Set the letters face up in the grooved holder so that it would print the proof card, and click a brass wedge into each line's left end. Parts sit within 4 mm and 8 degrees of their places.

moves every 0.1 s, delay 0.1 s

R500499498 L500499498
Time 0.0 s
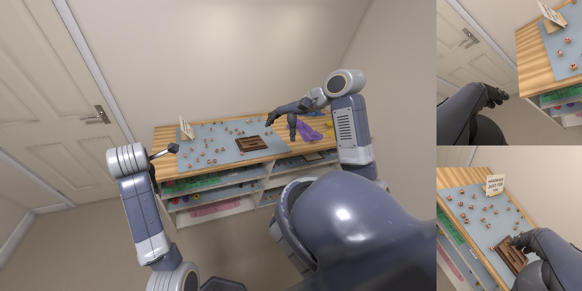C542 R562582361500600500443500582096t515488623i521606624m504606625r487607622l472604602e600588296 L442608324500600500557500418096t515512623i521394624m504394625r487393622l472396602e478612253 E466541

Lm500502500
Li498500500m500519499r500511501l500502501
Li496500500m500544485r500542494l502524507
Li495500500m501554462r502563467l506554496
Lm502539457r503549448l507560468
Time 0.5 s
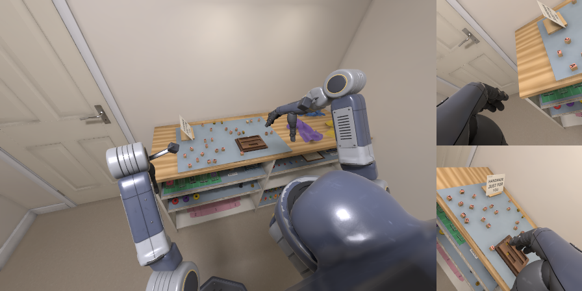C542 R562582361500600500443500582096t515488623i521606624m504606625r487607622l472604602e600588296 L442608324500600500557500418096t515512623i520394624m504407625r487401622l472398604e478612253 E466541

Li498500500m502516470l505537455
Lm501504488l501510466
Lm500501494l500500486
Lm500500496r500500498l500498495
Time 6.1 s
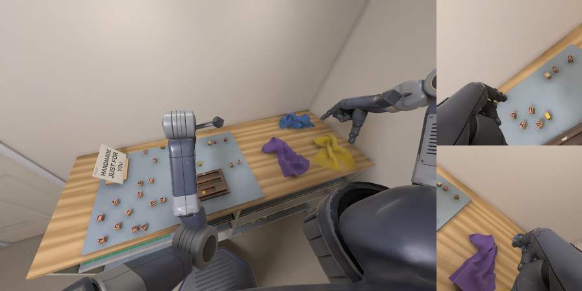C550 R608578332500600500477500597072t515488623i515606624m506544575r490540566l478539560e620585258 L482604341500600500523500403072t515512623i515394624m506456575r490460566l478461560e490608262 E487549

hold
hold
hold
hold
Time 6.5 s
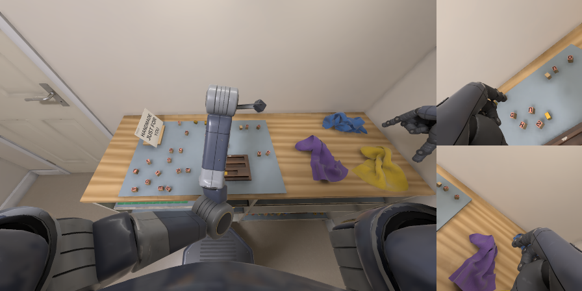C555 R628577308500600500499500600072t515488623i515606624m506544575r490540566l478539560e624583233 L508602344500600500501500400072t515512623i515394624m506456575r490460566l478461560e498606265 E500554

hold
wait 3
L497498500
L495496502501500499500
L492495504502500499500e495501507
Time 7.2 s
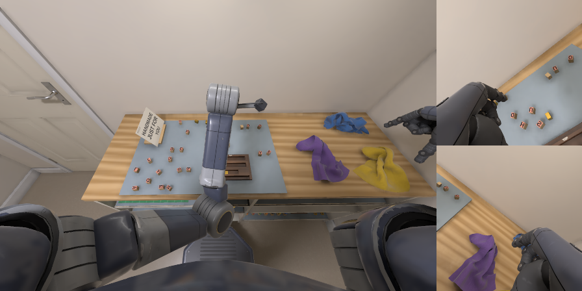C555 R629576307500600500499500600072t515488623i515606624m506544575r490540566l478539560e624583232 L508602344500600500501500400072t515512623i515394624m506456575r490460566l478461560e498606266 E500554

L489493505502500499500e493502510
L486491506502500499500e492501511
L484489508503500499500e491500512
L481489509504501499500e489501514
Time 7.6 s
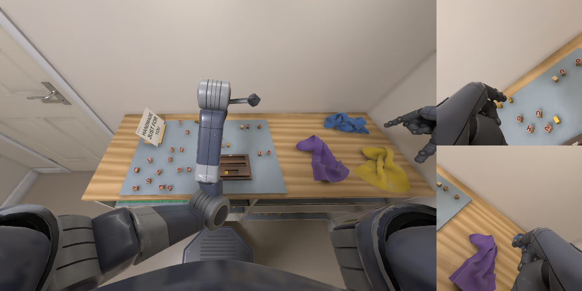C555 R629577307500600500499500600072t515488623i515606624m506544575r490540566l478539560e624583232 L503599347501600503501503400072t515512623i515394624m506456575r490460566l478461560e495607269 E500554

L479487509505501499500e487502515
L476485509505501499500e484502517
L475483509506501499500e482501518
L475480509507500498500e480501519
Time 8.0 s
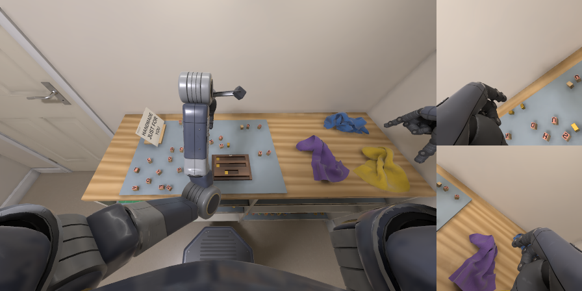C555 R629576307500600500499500600072t515488623i515606624m506544575r490540566l478539560e624583232 L494593352503599510499510401072t515512623i515394624m506456575r490460566l478461560e489607276 E500554

L474477509508500499500e477500520
L473476509509500500500e474499520
L472476507509500500500e472500519
L471477504509501501500e469500517
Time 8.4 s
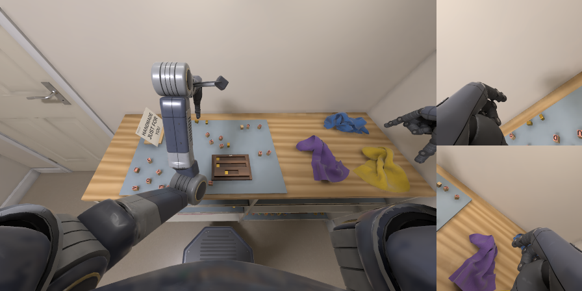C555 R629576307500600500499500600072t515488623i515606624m506544575r490540566l478539560e624583232 L483583357503597523499523403072t515512623i515394624m506456575r490460566l478461560e479607285 E500554

L470479502509502503500e466500515
L471481499508502504500e464500514
L471483497507502504500e461499512
L471485495507502505500e459499508
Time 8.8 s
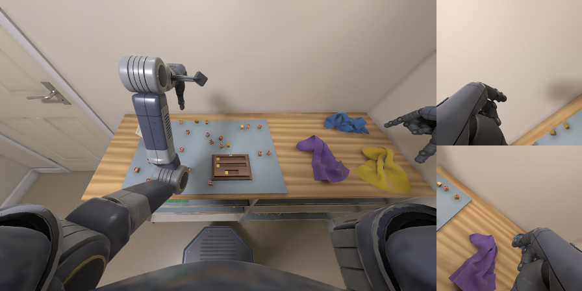C555 R629576307500600500499500600072t515488623i515606624m506544575r490540566l478539560e624583232 L470573358499594535495535407072t515512623i515394624m506456575r490460566l478461560e464607292 E500554

L472488492506503507500e458499505
L473492490504503508500e457499502
L474496488503504509500e456498498
L476500486501504509500e456498494
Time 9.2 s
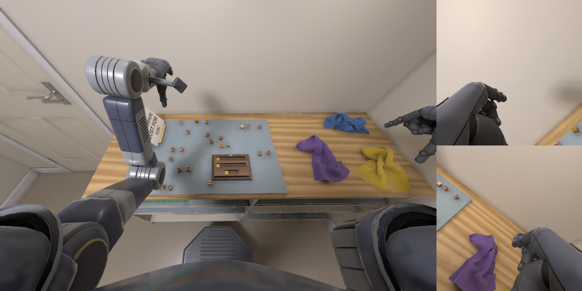C555 R629576307500600500499500600072t515488623i515606624m506544575r490540566l478539560e624583232 L458569356490590543487541410072t515512623i515394624m506456575r490460566l478461560e446606294 E500554

L477504485500503508500e456497490
L481504488500501506500e457495489
L487502496501497502500e457490490
L490504502502493498500e458487488
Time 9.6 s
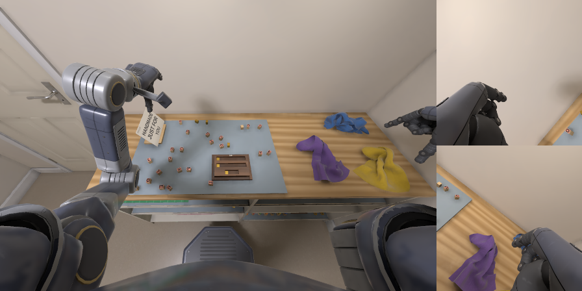C555 R629576307500600500499500600072t515488623i515606624m506544575r490540566l478539560e624583232 L450570351482588544479540411072t515512623i515394624m506456575r490460566l478461560e426605290 E500554

L490510503501492496500e459487484
L488516501499493496500e460486481
L486521499498493496500e462486478
L484526496496492496500e465486476
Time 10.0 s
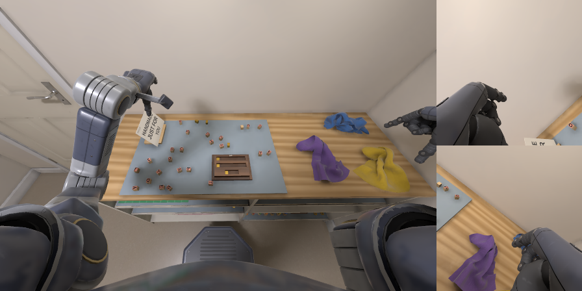C555 R629577307500600500499500600072t515488623i515606624m506544575r490540566l478539560e624583232 L444576352480589542492541409072t515512623i515394624m506456575r490460566l478461560e408599283 E500554

L482530494495492495500e469486474
L480533492494491495500e471486472
L479535489493491494500e475486471
L478536486493490494500e478487471
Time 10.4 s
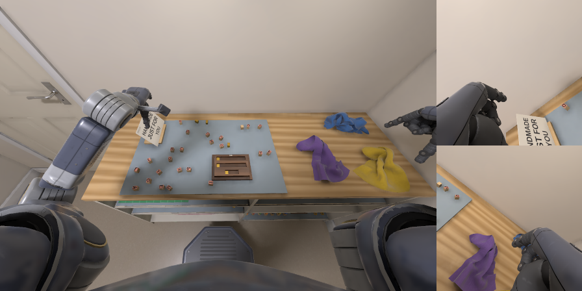C555 R629576307500600500499500600072t515488623i515606624m506544575r490540566l478539560e624583232 L436590349482593532507533406072t515512623i515394624m506456575r490460566l478461560e393593271 E500554

L477536483492490494500e481487471
L478535481492490493500e484487472
L479534480493489493500e486487473
L480532479493489494500e489489476
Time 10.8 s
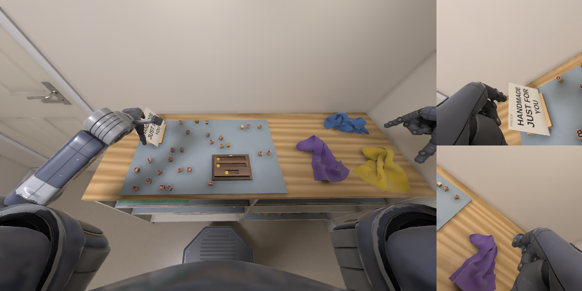C555 R629576307500600500499500600072t515488623i515606624m506544575r490540566l478539560e624583232 L427607341488598518525521406072t515512623i515394624m506456575r490460566l478461560e385588258 E500554

L482528479493490495500e491490478
L484525479494491495500e494491480
L486523480494491495500e495492482
L488520482495492496500e496493485
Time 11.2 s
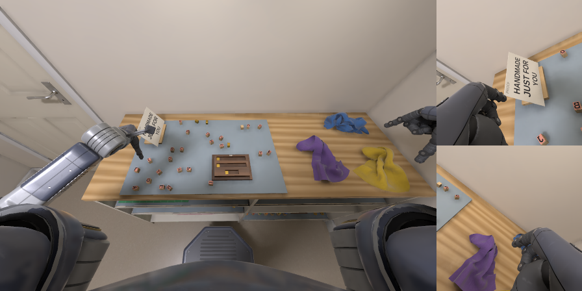C555 R629576307500600500499500600072t515488623i515606624m506544575r490540566l478539560e624583232 L420620332494600507541509409072t515512623i515394624m506456575r490460566l478461560e381583247 E500554

L490516484496494497500e497494487
L493512487497495497500e498496490
L495508490498496498500e498497493
L496505493498497499500e499498497
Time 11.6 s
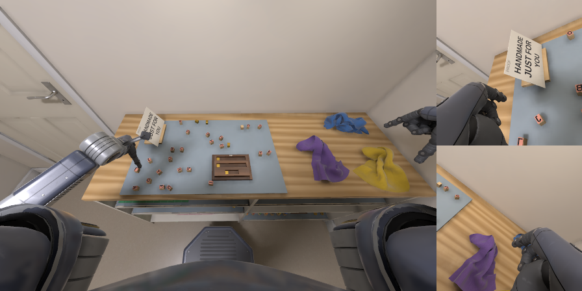C555 R629576308500600500499500600072t515488623i515606624m506544575r490540566l478539560e624583232 L416626325499600501550502413072t515512623i515394624m506456575r490460566l478461560e379581241 E500554

L499502496499499499500e500499499
hold
hold
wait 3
L499499499
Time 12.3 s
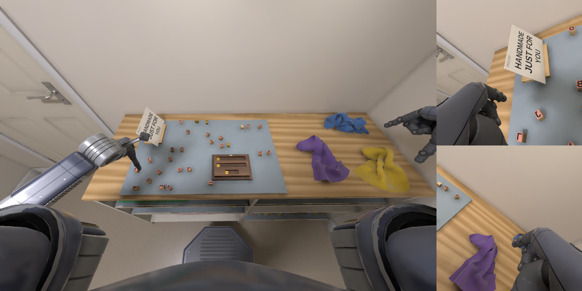C555 R629576308500600500499500600072t515488623i515606624m506544575r490540566l478539560e624583232 L416627324500600500551500414072t515512623i515394624m506456575r490460566l478461560e379580240 E500554

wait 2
R498500500t500501500i500499500 L499500500t500499500i500501500
R491504502t500509502i500492502 L498500506t500491502i500509502
R482508506t500512501i500488501 L498502514t500488501i500512501
R471513512500503500500t500514501i500485501 L497513519500499500500t500486501i500515501
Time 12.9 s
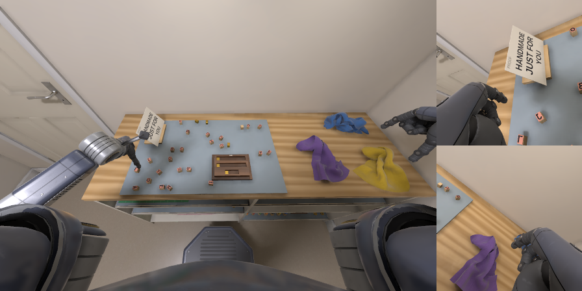C555 R627577308500600500499500600068t515491624i515603625m506544575r490540566l478539560e624584233 L415627325500600500551500414067t515509624i515398625m506456575r490460566l478461560e379580241 E500554

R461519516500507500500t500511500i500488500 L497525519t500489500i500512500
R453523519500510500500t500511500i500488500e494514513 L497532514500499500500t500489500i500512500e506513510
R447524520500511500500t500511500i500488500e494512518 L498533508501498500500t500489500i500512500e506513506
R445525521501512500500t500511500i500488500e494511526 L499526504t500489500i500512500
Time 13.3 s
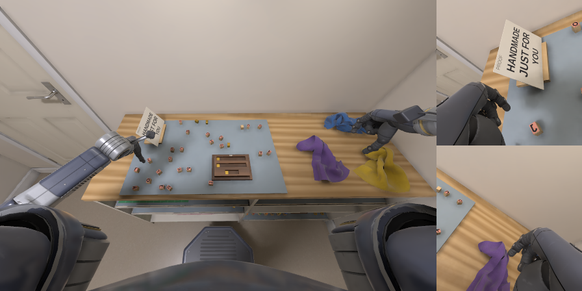C555 R611585315500600499509501600043t515507625i515585625m506544575r490540566l478539560e622590237 L414637333500600499552499415042t515493625i515416625m506456575r490460566l478461560e381584246 E500554

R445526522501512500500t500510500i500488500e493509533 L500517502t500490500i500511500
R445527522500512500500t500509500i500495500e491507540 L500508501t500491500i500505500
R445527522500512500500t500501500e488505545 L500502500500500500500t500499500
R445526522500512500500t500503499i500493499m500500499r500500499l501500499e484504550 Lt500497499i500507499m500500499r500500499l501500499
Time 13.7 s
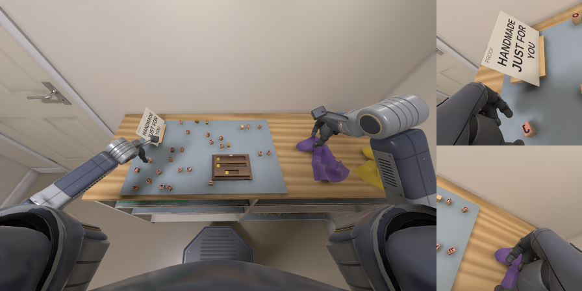C555 R584599326500600499529500596022t515521625i516571626m506544575r490540566l478539560e619594252 L414646335500600500553500415022t515479625i516429626m506456574r490460566l478461560e383588247 E500554

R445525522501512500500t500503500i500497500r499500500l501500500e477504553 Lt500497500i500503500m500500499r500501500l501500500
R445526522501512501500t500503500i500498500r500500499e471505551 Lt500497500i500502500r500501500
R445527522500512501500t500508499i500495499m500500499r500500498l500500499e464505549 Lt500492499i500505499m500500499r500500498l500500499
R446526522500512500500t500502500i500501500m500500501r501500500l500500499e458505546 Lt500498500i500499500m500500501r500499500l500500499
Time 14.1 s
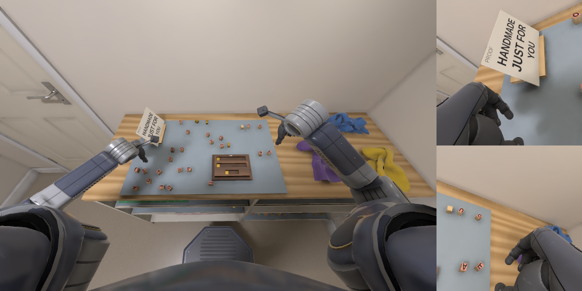C555 R559611337500600500546500589018t515523624i516568625m506544574r490540566l479539560e609596274 L414646335500600500553500415017t515477624i516432625m506456573r490460566l479461560e383588247 E500554

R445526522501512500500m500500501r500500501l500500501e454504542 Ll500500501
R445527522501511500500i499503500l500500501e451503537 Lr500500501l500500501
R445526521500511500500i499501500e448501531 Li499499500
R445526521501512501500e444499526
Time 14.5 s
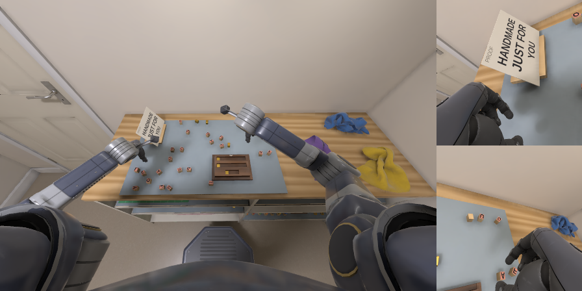C555 R535623347501600499561500579016t515525624i515568625m506544574r490540566l479539560e588597293 L414645335500600500553500415016t515475624i516431625m506456574r490460566l479461560e383588247 E500554

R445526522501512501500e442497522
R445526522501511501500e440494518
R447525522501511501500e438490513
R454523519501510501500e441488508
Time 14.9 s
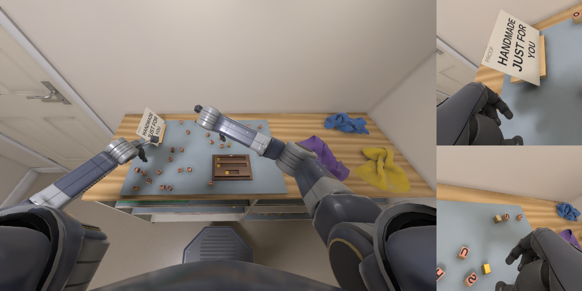C555 R510635357501600500575500567016t515525624i515569625m506544574r490540566l479539560e562596303 L414646335500600500553500415016t515475624i515431625m506456574r490460566l479461560e383588247 E500554

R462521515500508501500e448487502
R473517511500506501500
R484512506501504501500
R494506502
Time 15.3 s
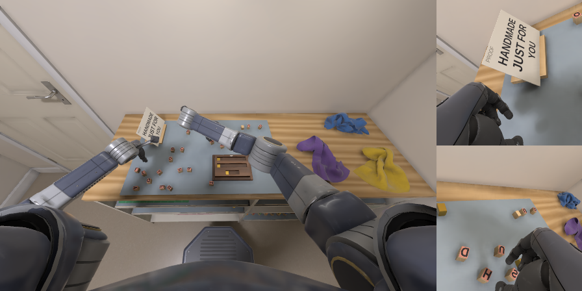C555 R496644363501600500582499558016t515525624i515569625m506544574r490540566l479539560e540591304 L414646335500600500553500415016t515475624i515431625m506456574r490460566l479461560e384588246 E500554

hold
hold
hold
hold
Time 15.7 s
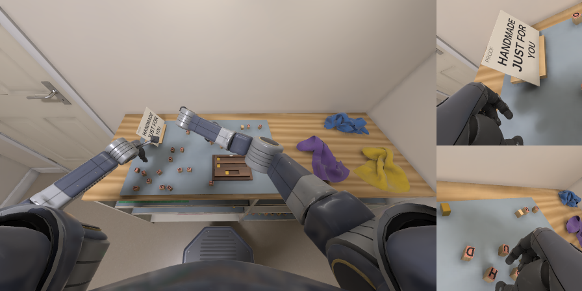C555 R494646363500600500582499557016t515525624i515569625m506544574r490540566l479539560e537590303 L414646335500600500553500415016t515475624i515431625m506456574r490460566l479461560e383588247 E500554

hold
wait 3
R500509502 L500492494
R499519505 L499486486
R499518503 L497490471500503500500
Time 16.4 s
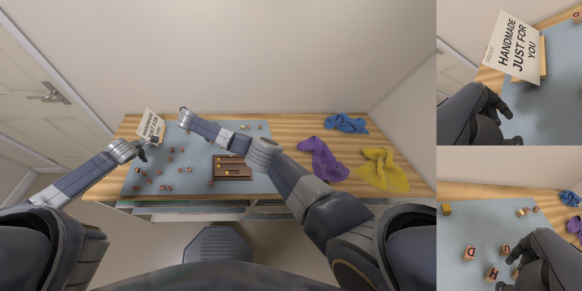C555 R494647364500600500582500557016t515525624i515569625m506544574r490540566l479539560e536590303 L414645334500600500553500415016t515475624i515431625m506456574r490460566l479461560e383588246 E500554

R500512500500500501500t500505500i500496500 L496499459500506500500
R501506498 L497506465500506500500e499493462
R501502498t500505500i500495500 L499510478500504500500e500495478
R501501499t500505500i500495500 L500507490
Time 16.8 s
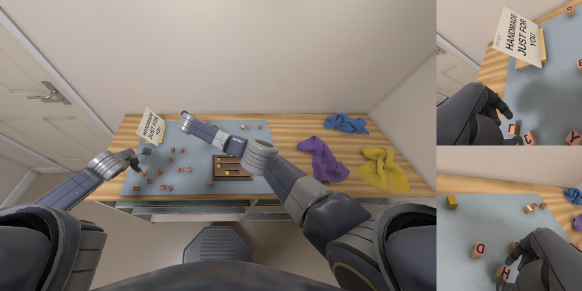C555 R494653365500600500582500557013t515527624i515567625m506544574r490540566l479539560e533591302 L413643321500600500549500413016t515475624i515431625m506456574r490460566l479461560e382585230 E500554

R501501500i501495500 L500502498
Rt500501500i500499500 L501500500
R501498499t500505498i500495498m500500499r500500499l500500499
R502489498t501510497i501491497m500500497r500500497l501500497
